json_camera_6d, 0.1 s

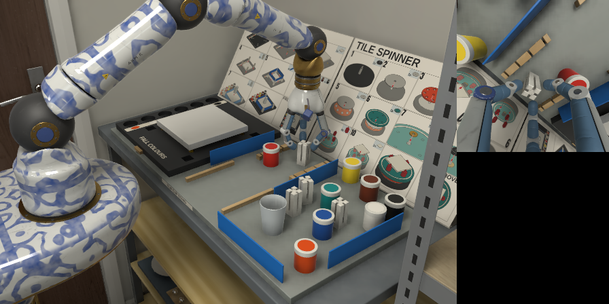R 187 -26 1182, 2 87 49, -81 -28 52, 40, tips 0 -28 147, 24 14 147, -24 14 147. Base. Camera 644, -3 -87 -49
{"arm": {"position": [0.187, -0.026, 1.182], "rotation": [-0.587, 0.407, -0.700, -0.809, -0.275, 0.519], "gripper": 0.040, "thumb": [0.000, -0.028, 0.147], "index": [0.024, 0.014, 0.147], "middle": [-0.024, 0.014, 0.147]}, "base": [0.000, 0.000, 0.000]}

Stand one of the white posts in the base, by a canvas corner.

{"arm": {"position": [0.188, -0.020, 1.186], "rotation": [-0.592, 0.406, -0.696, -0.806, -0.277, 0.523], "gripper": 0.040, "thumb": [0.000, -0.028, 0.147], "index": [0.024, 0.014, 0.147], "middle": [-0.024, 0.014, 0.147]}, "base": [0.000, 0.000, 0.000]}
